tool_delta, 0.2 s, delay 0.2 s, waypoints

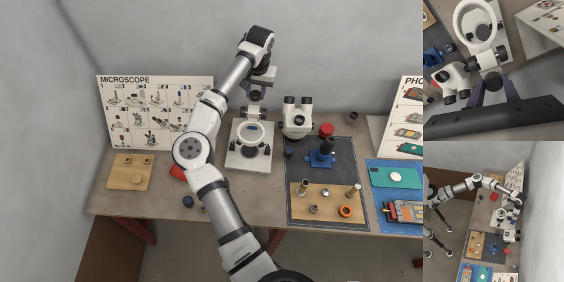R 90 713 618, 1 100 2, -95 0 30, 37. Base. Camera 924, -7 85 52, 100 8 0

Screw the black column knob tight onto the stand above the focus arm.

R501499499499501501510 B500500500
